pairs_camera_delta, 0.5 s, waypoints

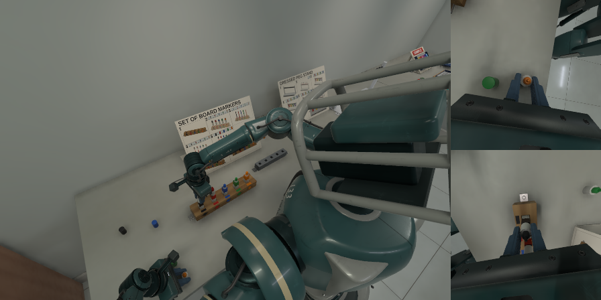R -102 192 803, -1 70 71, -66 -54 53, 21. L -139 431 688, 44 39 81, 56 59 -59, 21. Base. Camera 811, 0 -71 -71

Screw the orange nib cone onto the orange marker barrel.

R: position x=-1 y=+0 z=+0 rotation rx=+0.0 ry=+1.3 rz=+1.2 grip=+21 | L: position x=+0 y=+1 z=+1 rotation rx=-0.1 ry=+0.0 rz=+0.1 grip=-2 | base forward=+0 left=+0 turn_left=+0.0
